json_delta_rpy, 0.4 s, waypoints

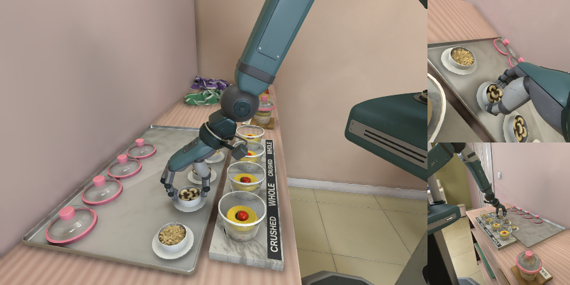R 197 536 32, 0 0 -100, 27 96 0, 51, tips 15 13 125, 21 78 126, 4 79 125. Base. Camera -215 596 375, 85 -25 -46, -30 -95 -2

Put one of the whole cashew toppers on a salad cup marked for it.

{"arm": {"grip": 0.36, "thumb": {"thumb_x": -0.1, "thumb_y": 6.0, "thumb_z": -0.8}, "index": {"index_x": 0.1, "index_y": -5.7, "index_z": -0.8}, "middle": {"middle_x": 0.0, "middle_y": -3.0, "middle_z": -0.5}}}
